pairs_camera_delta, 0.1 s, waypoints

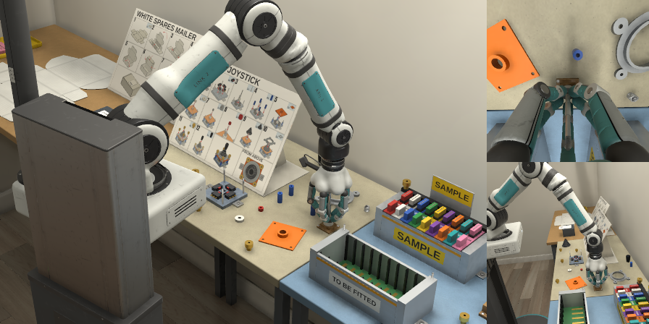R 224 137 2073, 0 85 52, 98 11 -17, 16, tips 0 -16 147, 14 -5 146, 9 12 146, -9 13 146, -15 -5 146. Base. Camera 2034, 0 -86 -52

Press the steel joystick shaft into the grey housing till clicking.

position x=+0 y=+0 z=+0 rotation rx=-0.1 ry=-0.4 rz=+0.1 grip=+2 thumb thumb_x=+0 thumb_y=-1 thumb_z=+0 index index_x=+1 index_y=+0 index_z=+0 middle middle_x=+0 middle_y=+1 middle_z=+0 ring ring_x=+0 ring_y=+1 ring_z=+0 little little_x=-1 little_y=+0 little_z=+0 | base forward=+0 left=+0 turn_left=+0.0
